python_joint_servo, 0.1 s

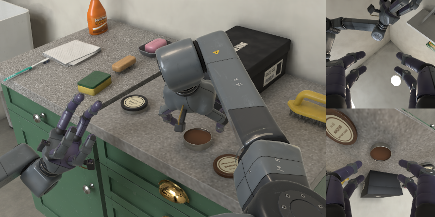R joints 69 22 -71 76 -128 64 120, 779 66 82, 53 22 -82, -39 92 0, 94, tips 22 -57 176, 22 57 176, -22 57 176, -22 -57 176. L joints -4 10 12 85 155 -91 147, 545 200 143, 22 -55 81, 76 62 21, 80, tips 22 50 176, 22 -49 176, -22 -49 176, -22 49 176. Torso joints 662. Camera 93 -445 658, 62 57 -54, 66 -75 -4
right.servo_j([1.208, 0.386, -1.239, 1.324, -2.237, 1.119, 2.089])
right.gripper.move(0.094)
right.move_thumb(0.022, -0.057, 0.176)
right.move_index(0.022, 0.057, 0.176)
right.move_middle(-0.022, 0.057, 0.176)
right.move_ring(-0.022, -0.057, 0.176)
left.servo_j([-0.078, 0.173, 0.211, 1.481, 2.707, -1.581, 2.571])
left.gripper.move(0.080)
left.move_thumb(0.022, 0.050, 0.176)
left.move_index(0.022, -0.049, 0.176)
left.move_middle(-0.022, -0.049, 0.176)
left.move_ring(-0.022, 0.049, 0.176)
torso.move(0.662)

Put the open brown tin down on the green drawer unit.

right.servo_j([1.252, 0.416, -1.217, 1.390, -2.199, 1.194, 2.101])
right.gripper.move(0.095)
left.servo_j([-0.077, 0.173, 0.211, 1.479, 2.707, -1.582, 2.570])
left.gripper.move(0.081)
left.move_index(0.022, -0.050, 0.176)
left.move_ring(-0.022, 0.050, 0.176)
